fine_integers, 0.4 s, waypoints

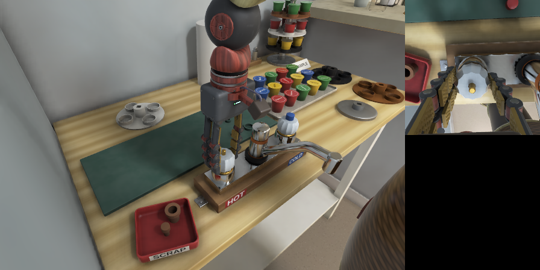R 448 195 114, 1 1 -100, -1 -100 -1, 49. Camera 174 451 471, 63 -46 -62, -60 -80 -2
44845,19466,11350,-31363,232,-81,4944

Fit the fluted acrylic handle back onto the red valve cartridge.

44809,19448,11146,-31377,232,-71,6465
